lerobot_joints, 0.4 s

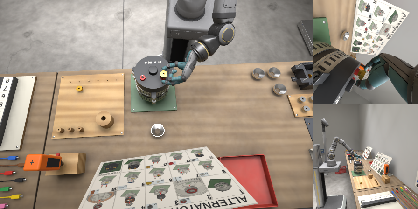R joints -18 15 -6 125 -101 56 62, 494 -94 187, 5 -92 -38, 100 6 0, 23, tips 13 15 104, 13 64 105, 5 37 62. Torso joints 569. Base. Camera 781 -99 674, -35 -2 -94, -9 100 1
{"j1.pos": -18.0, "j2.pos": 14.9, "j3.pos": -6.3, "j4.pos": 125.1, "j5.pos": -101.0, "j6.pos": 55.8, "j7.pos": 62.5, "grip.pos": 29, "thumb_x.pos": 12.6, "thumb_y.pos": 14.6, "thumb_z.pos": 104.2, "index_x.pos": 12.6, "index_y.pos": 63.6, "index_z.pos": 105.2, "middle_x.pos": 5.5, "middle_y.pos": 36.9, "middle_z.pos": 62.0, "t1.pos": 569.5, "forward.pos": 0.0, "left.pos": 0.0, "turn_left.pos": 0.0}

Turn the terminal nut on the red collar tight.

{"j1.pos": -18.0, "j2.pos": 14.9, "j3.pos": -6.3, "j4.pos": 125.0, "j5.pos": -100.9, "j6.pos": 55.8, "j7.pos": 62.5, "grip.pos": 11, "thumb_x.pos": 13.1, "thumb_y.pos": 25.8, "thumb_z.pos": 103.2, "index_x.pos": 13.6, "index_y.pos": 52.1, "index_z.pos": 104.2, "middle_x.pos": 5.5, "middle_y.pos": 36.2, "middle_z.pos": 61.8, "t1.pos": 569.5, "forward.pos": -0.2, "left.pos": 0.0, "turn_left.pos": 0.0}
